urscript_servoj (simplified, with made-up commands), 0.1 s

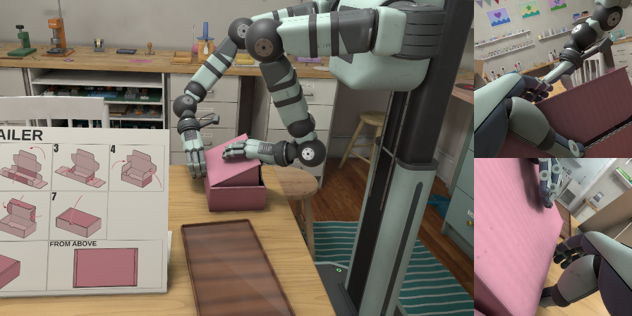R joints 82 2 17 52 -44 -37 -65, 481 15 785, -21 23 -95, 0 97 24, 50, tips 11 8 105, 17 70 105, 3 72 105, -11 72 102. L joints 87 -16 12 121 32 108 50, 373 30 834, 39 -61 -69, -88 -3 -47, 81, tips 12 7 103, 18 -89 104, 3 -90 106, -11 -90 102. Torso joints 766. Base. Camera 514 985 1271, -12 -90 -41, -99 10 6
right: servoj([1.4249, 0.0393, 0.2934, 0.8997, -0.7611, -0.6417, -1.1337])
right: rq_move(97)
right: set_thumb([0.011, 0.008, 0.105])
right: set_index([0.017, 0.070, 0.105])
right: set_middle([0.003, 0.072, 0.105])
right: set_ring([-0.011, 0.072, 0.102])
left: servoj([1.5258, -0.2801, 0.2059, 2.1097, 0.5617, 1.8850, 0.8706])
left: rq_move(0)
left: set_thumb([0.012, 0.007, 0.103])
left: set_index([0.018, -0.089, 0.104])
left: set_middle([0.003, -0.090, 0.106])
left: set_ring([-0.011, -0.090, 0.102])
set_torso([0.766])
set_base([0.000, 0.000, 0.0000])

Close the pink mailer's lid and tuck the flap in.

right: servoj([1.4280, 0.0388, 0.2927, 0.9047, -0.7626, -0.6423, -1.1333])
right: rq_move(93)
right: set_thumb([0.012, 0.008, 0.105])
right: set_index([0.018, 0.071, 0.105])
right: set_middle([0.003, 0.071, 0.105])
right: set_ring([-0.011, 0.071, 0.102])
left: servoj([1.5741, -0.3183, 0.2194, 2.1273, 0.7172, 1.7501, 1.1121])
left: set_thumb([0.011, 0.006, 0.103])
left: set_index([0.018, -0.090, 0.104])
set_torso([0.765])
set_base([0.000, 0.000, 0.0001])
